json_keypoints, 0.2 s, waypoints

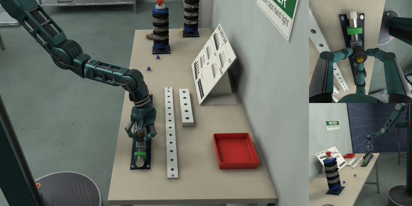R 423 -348 108, -13 20 -97, -53 81 24, 38, tips 0 -32 152, 21 12 152, -22 13 152. Base. Camera 143 -1209 895, 31 75 -58, 92 -40 -3
{"arm": {"points": [439.1, -372.9, 224.3, 438.4, -371.8, 100.9, 407.9, -325.1, 114.9], "thumb": [0.0, -31.6, 152.3], "index": [21.4, 12.3, 152.4], "middle": [-21.7, 12.5, 152.4]}, "base": [0.0, 0.0, 0.000]}

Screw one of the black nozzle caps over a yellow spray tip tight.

{"arm": {"points": [439.2, -373.0, 224.2, 434.3, -365.6, 102.8, 412.2, -331.6, 112.9], "thumb": [0.0, -27.7, 151.3], "index": [16.1, 9.2, 150.5], "middle": [-16.5, 9.4, 150.5]}, "base": [0.1, 0.0, 0.000]}
